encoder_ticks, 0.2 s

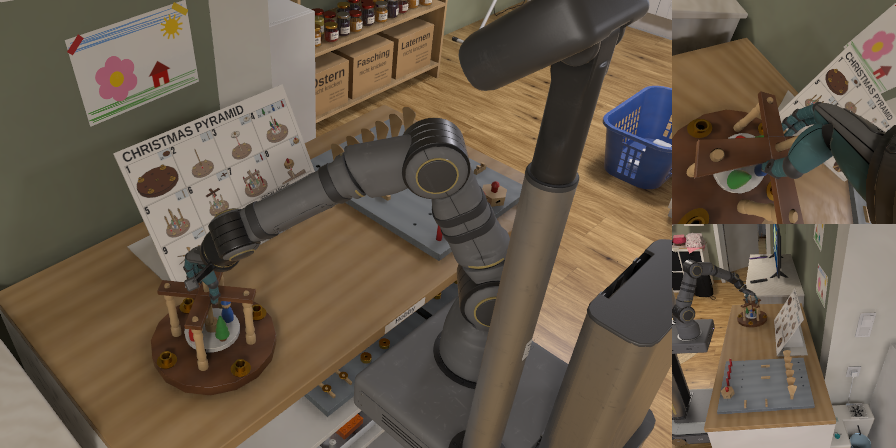R joints -42 19 4 104 -46 42 81, 445 283 146, 0 0 -100, 100 -9 0, 44, tips 13 11 104, 20 68 105, 5 67 105. Torso joints 585. Base. Camera -307 704 971, 56 -54 -63, -69 -72 1
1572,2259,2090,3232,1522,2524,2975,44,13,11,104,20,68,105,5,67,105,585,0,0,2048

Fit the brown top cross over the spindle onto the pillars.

1572,2260,2089,3233,1521,2523,2976,29,13,31,100,21,59,104,3,57,103,585,0,0,2048
